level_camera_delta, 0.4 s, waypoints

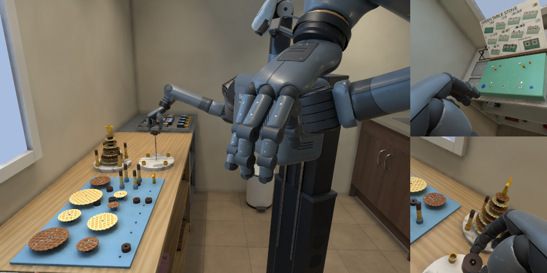R -260 412 1384, 9 94 -32, -99 4 -16, 12, tips 17 27 123, 25 65 125, 6 45 64, -14 42 57. L 83 120 325, 0 100 0, 73 0 69, 96, tips 17 13 122, 29 -106 123, 6 -107 125, -18 -107 121. Base. Camera 596, 0 30 95, 100 -1 0

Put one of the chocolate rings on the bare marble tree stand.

R499594500500500500488t502510498i499490497m500500500r500500500 L500500500 B500500500
